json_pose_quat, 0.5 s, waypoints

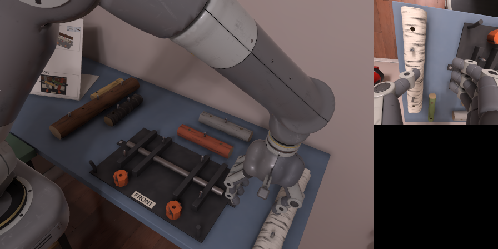R 420 -401 103, 4 6 -100, -4 100 6, 68, tips 0 -46 176, 30 43 178, 0 45 178, -30 43 178. Base. Camera -12 -451 640, 67 39 -64, 53 -85 3
{"arm": {"position": [0.420, -0.401, 0.103], "rotation": [0.020, -0.021, 0.999, 0.028], "gripper": 0.068, "thumb": [0.000, -0.046, 0.176], "index": [0.030, 0.043, 0.178], "middle": [0.000, 0.045, 0.178], "ring": [-0.030, 0.043, 0.178]}, "base": [0.000, 0.000, 0.000]}

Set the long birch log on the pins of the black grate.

{"arm": {"position": [0.461, -0.464, 0.092], "rotation": [-0.002, 0.013, 1.000, 0.020], "thumb": [0.000, -0.047, 0.175]}}
